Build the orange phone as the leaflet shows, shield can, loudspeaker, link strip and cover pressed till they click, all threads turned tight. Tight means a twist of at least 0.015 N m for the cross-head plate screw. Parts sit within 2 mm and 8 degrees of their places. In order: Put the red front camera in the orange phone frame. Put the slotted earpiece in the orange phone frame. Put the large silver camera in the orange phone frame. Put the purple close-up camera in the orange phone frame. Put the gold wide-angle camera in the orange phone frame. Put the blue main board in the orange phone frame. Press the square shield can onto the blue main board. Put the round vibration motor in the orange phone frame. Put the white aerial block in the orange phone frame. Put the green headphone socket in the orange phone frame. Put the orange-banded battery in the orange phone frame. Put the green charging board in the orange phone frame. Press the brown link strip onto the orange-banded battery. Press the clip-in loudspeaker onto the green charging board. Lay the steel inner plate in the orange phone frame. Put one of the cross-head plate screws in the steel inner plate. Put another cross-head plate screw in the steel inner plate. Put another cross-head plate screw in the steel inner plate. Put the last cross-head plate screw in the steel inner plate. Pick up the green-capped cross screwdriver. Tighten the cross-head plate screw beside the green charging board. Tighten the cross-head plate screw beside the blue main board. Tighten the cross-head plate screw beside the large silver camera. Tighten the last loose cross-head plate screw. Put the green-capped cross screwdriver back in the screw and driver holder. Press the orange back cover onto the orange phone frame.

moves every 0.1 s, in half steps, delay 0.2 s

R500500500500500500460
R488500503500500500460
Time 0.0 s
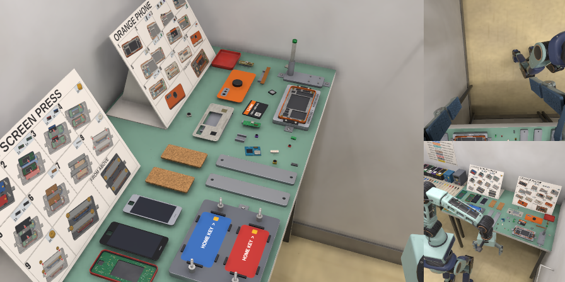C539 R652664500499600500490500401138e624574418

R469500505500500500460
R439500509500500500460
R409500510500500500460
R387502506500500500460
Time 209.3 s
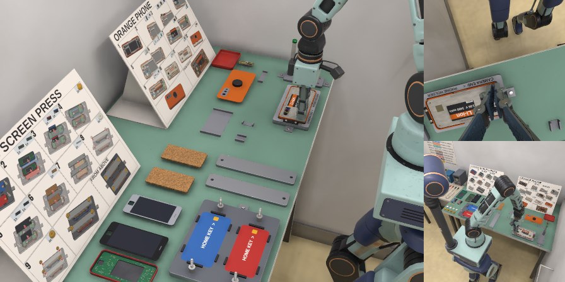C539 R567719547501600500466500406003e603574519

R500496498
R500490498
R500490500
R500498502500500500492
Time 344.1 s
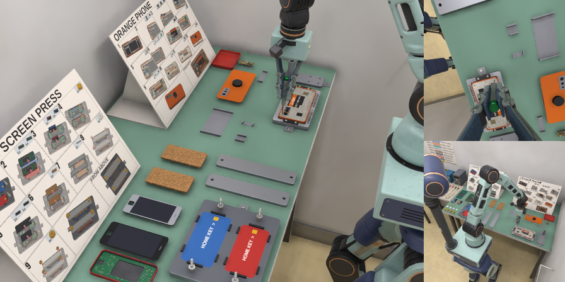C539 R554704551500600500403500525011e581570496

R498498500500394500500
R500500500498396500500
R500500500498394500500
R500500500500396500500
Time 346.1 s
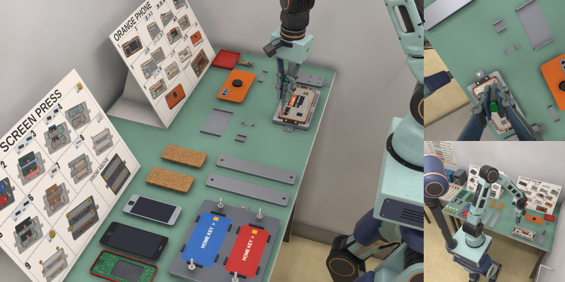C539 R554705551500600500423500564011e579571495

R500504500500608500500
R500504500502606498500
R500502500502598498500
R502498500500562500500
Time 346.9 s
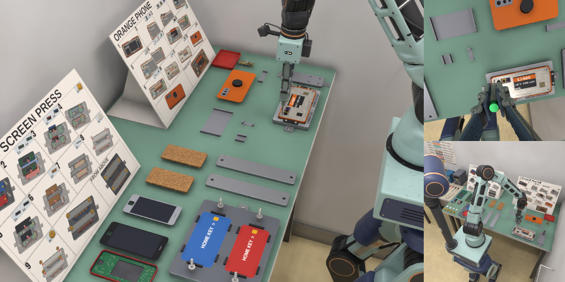C539 R555705551500600500528500596011e569575488

R500498500500396500500
R500500500498396500500
R500500500498398500500
R500500500498396500500
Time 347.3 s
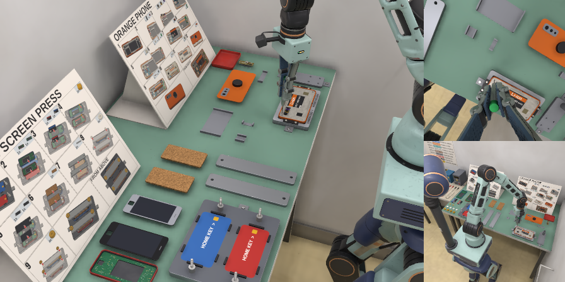C539 R554704551500600500450500587011e575572491

R500500500500398500500
R500498502500396500500
R500498500498394500500
R500500500498394500500
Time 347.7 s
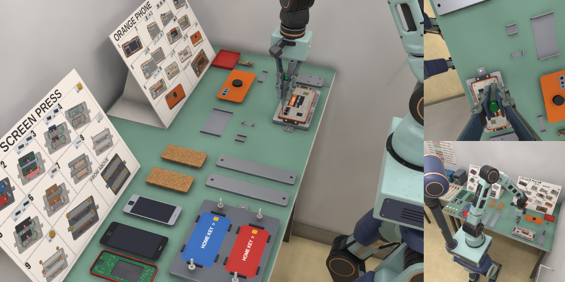C539 R554704551500600500403500526011e581571496

R500500500500396500500
R500500500500396500500
R500500500498396500500
R498500500498396500500
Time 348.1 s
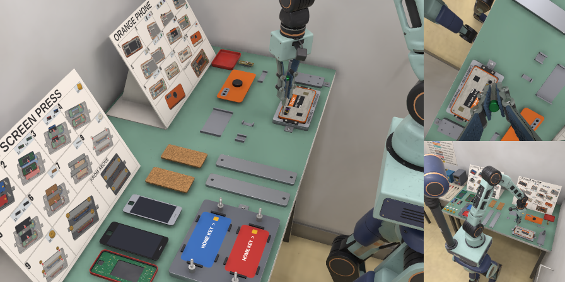C539 R554703551500600500414500448011e586570499

R498500500500404500500
R500506500500440500500
R500510498500486500500
R500508500500542500500
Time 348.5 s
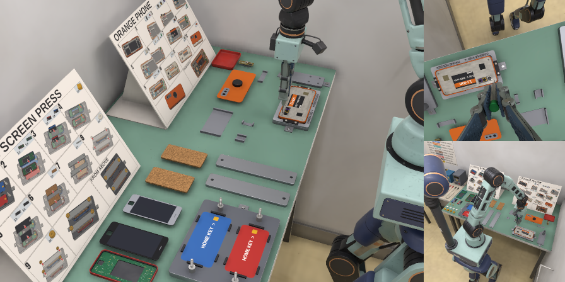C539 R554704551500600500471500404011e590569503

R500504500500584500500
R500502500500602500500
R500502498500604500500
R500502498500604500500
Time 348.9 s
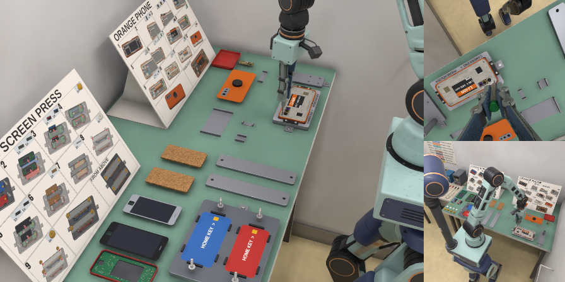C539 R554705551500600500437500423011e588570502

R500502498500606500500
R500502498500604500500
R500502498500606500500
R500502498500606500500
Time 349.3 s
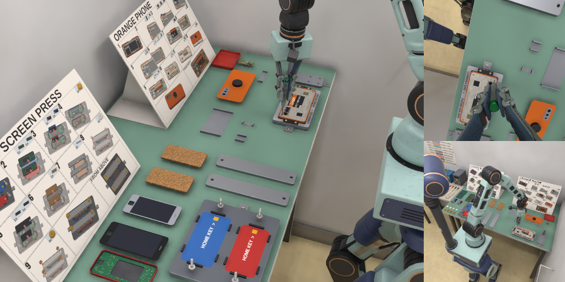C539 R554705552500600500400500491011e583570499

R500502498500604500500
R500502498500604500500
R500504498500602500500
R500504498500604500500
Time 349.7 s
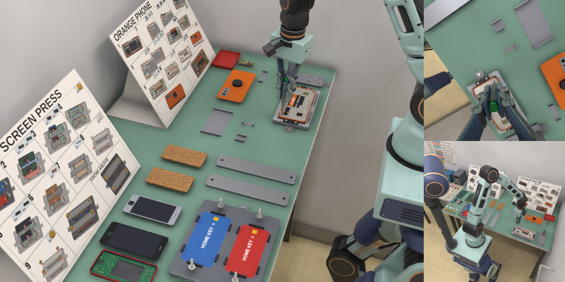C539 R554705551500600500419500558011e578572495

R500504498500604500500
R500504498500606500500
R498502498500598500500
R498502500500560500500
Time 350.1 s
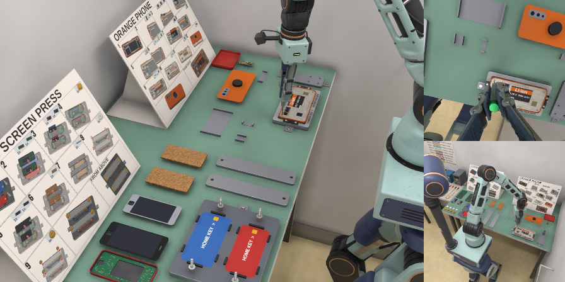C539 R555705551500600500494500600011e572574491

R498502500500520500500
hold
hold
R500496500
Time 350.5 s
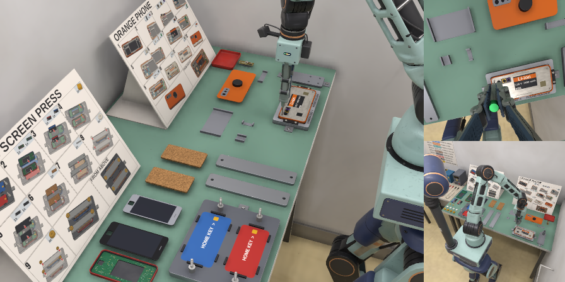C539 R555705551500600500531500595011e568576488

R500492500500492500500
R500492500500456500500
R500496500500416500500
R502498502498398500500
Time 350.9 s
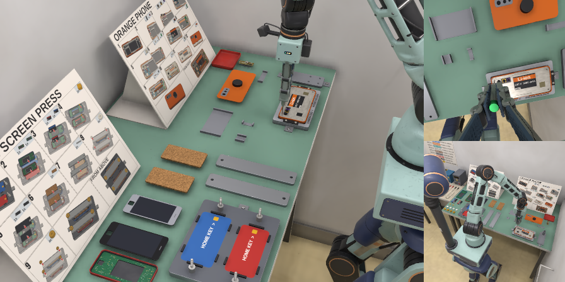C539 R554704551500600500524500597011e569575487

R500500500498396500500
R498500500500398500500
R500498500500396500500
R500498500500396500500
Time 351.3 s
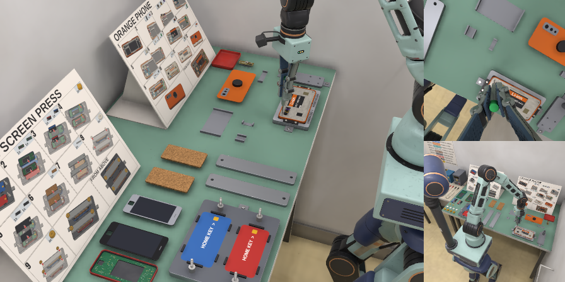C539 R554704551500600500450500587011e575573492

R500500500498396500500
R500500500498394500500
R500500500500394500500
R500500500500398500500
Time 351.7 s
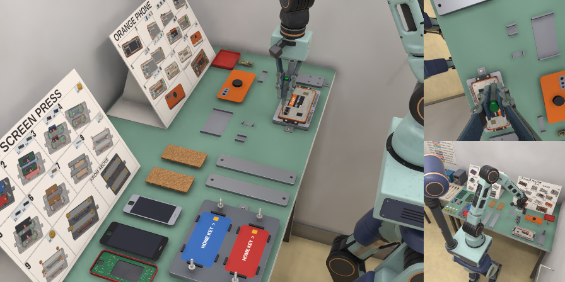C539 R554704551500600500403500525011e581571495

R500500500498396500500
R500498502498398500500
R500498500500396500500
R498500500500394500500
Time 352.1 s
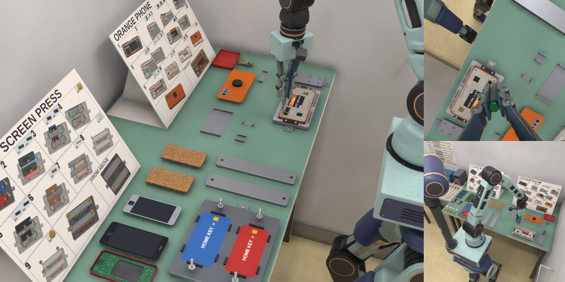C539 R554704551500600500414500448011e585570499

R498502500500402500500
R500506500500438500500
R500510498500486500500
R500508500500542500500
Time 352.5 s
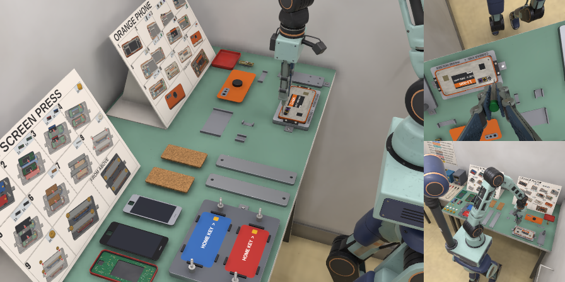C539 R554704551500600500471500404011e590569503

R500504500500584500500
R502504500500602500500
R500502498500606500500
R500502498500604500500
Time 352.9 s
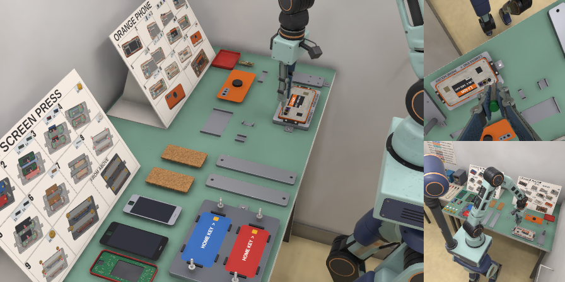C539 R554705551500600500445500416011e588570502

R500502498500606500500
R500502498500606500500
R500502498500604500500e468508477
R500502498500604500500
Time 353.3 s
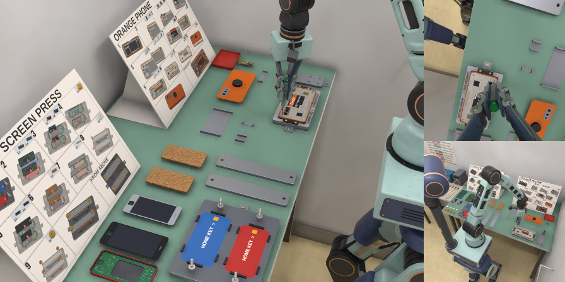C539 R554705551500600500400500491011e583570499

R500502498500606500500
R500504498500606500500
R500504498500606500500
R500504498500606500500
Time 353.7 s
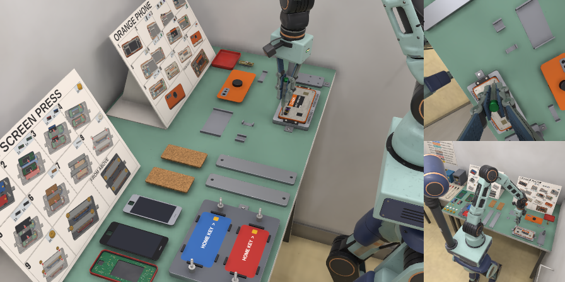C539 R554705551500600500424500565011e577572494

R500504498500606500500
R500504498500602500500
R498502498500598500500
R498496500500560500500
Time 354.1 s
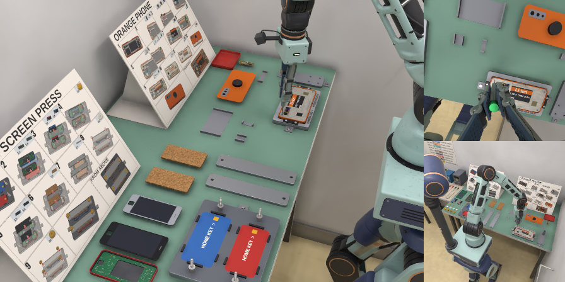C539 R555705551500600500494500600011e571574490

R498492500500512500500
R500492500500458500500
R502496500500416500500
R502498502500400500500
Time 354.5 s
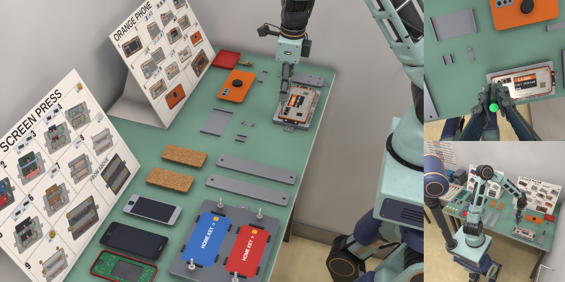C539 R554704551500600500524500597011e568576486

R500500500500394500500
R498500500498396500500
R500500500498396498500
R500498502500398500500
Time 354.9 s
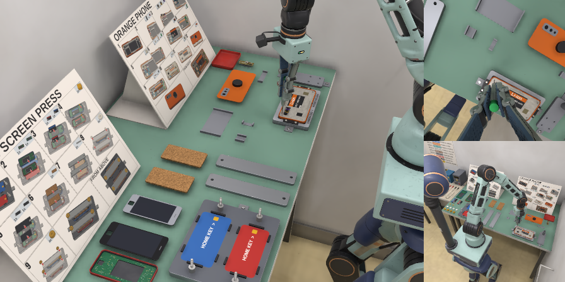C539 R554704551500600500450500586011e574573490

R500498500500396500500
R500500500498396500500
R500500500498398500500
R500500500500396500500
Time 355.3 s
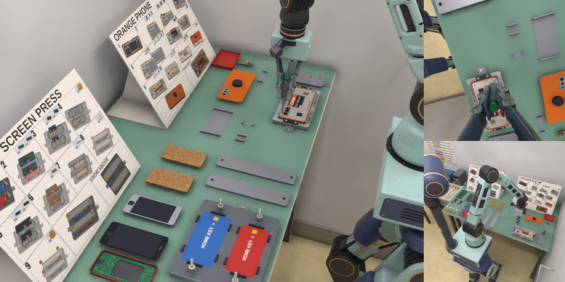C539 R554704551500600500403500525011e580571495

R500498500500394500500
R500498500498396500500
R500500500498394500500
R500500500500396500500
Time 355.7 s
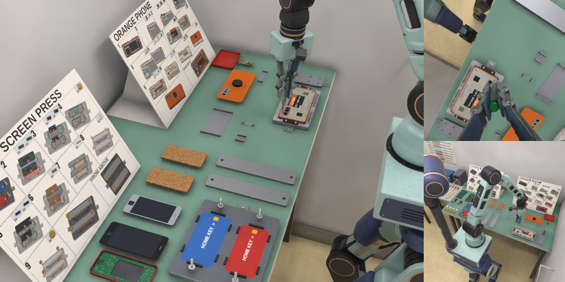C539 R554704551500600500415500448011e585570499

R498500500500402500500
R500506500500440500500
R500512500500486500500
R500510498500540500500
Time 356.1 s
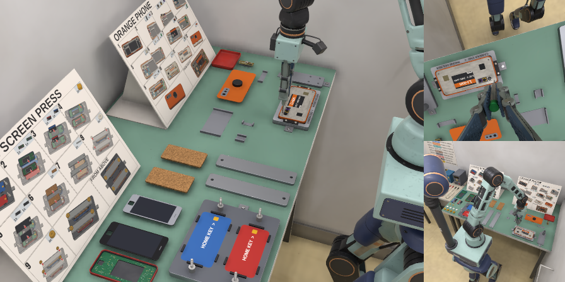C539 R554704551500600500471500404011e589569502

R500504498500584500500
R500502500500604500500
R500502498500606500500
R500502498500608500500
